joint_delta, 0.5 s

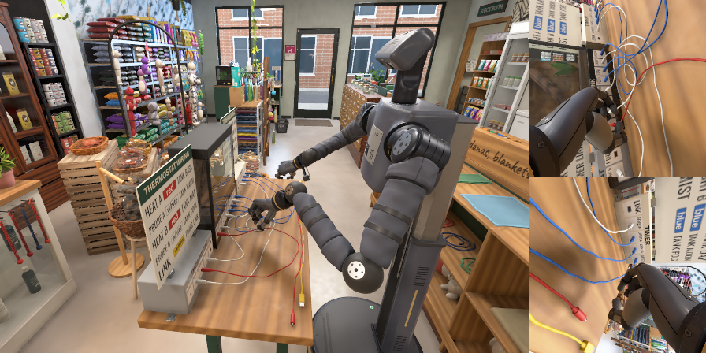R joints 5 63 -37 127 -2 -80 38, 427 -387 932, 7 -61 -79, 99 11 0, 7, tips 17 31 107, 18 63 108, 6 43 75, -10 40 66, -21 39 60. L joints 26 32 -50 119 12 -68 -15, 515 103 959, 53 33 -78, -48 88 5, 8, tips 18 -31 106, 18 -63 108, 6 -44 74, -10 -41 65, -21 -40 59. Torso joints 800. Base. Camera 388 901 1526, 10 -91 -41, -99 -11 0

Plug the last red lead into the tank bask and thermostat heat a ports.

R478485491519464461524499t500500500i500500500m500500500r500500500l501500500 L361586584603374423662501t500500501i500500500m500500499r500500500l500501501
